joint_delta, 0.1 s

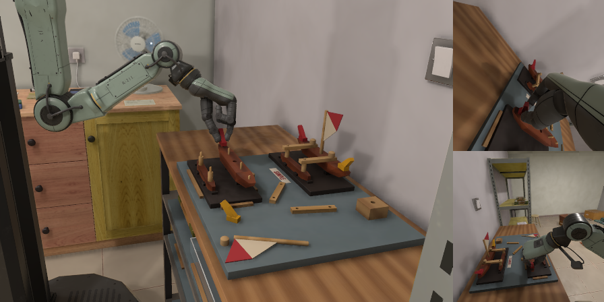R joints 7 -7 131 -10 -79 -16, 513 -90 942, 8 -33 -94, 100 2 8, 0, tips 19 45 149, 21 70 150, 8 54 76, -14 51 68. Torso joints 690. Camera 337 -1093 1293, 17 92 -36, 98 -17 3

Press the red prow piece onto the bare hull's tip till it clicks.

R500499498499504501500t501514495i502486495m500500500r500500500
